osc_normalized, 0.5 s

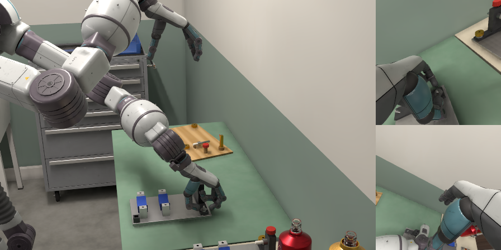R 700 -123 523, 0 0 -100, 100 0 0, 119, tips 21 -14 152, 30 130 154, 6 130 155. L 789 -225 21, -3 -13 -99, -99 -15 5, 16, tips 24 -32 133, 26 -83 135, 9 -54 89. Camera 699 -1644 892, 3 93 -37, 100 -3 -2

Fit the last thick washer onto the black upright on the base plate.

[0.000, 0.000, 0.000, 0.000, 0.000, 0.000, -1.00, 0.000, 0.000, 0.000, 0.000, 0.000, 0.000, 0.000, 0.000, 0.000, -0.001, 0.000, 0.060, 0.000, 0.000, 0.000, 0.72, 0.006, 0.004, 0.000, -0.001, -0.008, 0.000, 0.000, 0.001, 0.010]
